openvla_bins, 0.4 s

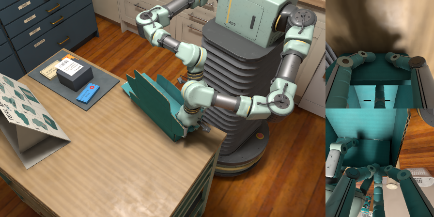R 140 15 1214, 11 86 50, 98 -18 10, 0, tips 0 -8 146, 0 3 143, -11 2 146. L 95 86 1225, -6 58 81, -33 76 -56, 30, tips 0 21 145, 17 -8 145, -25 -14 146. Base. Camera 1031, -1 -64 -77

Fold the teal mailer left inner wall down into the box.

124 128 132 128 128 128 0 128 128 128 132 129 128 128 128 128 128 128 128 128 128 128 62 128 129 128 131 126 129 126 127 129 128 128 128
